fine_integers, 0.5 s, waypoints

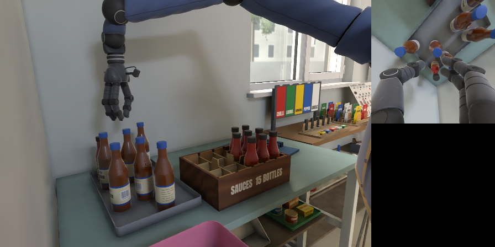R 888 41 265, -2 1 -100, -26 97 2, 37, tips 0 -30 177, 15 29 178, -15 29 178. Base. Camera 261 600 387, 52 -83 -21, -85 -52 -4
88842,4138,26490,4118,-30985,-218,3672,0,-3046,17679,1517,2867,17785,-1517,2884,17828,0,0,0

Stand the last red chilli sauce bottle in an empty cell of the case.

97112,8215,25231,4138,-31120,-32,3669,0,-3029,17707,1517,2933,17862,-1517,2867,17820,-2,3,-2
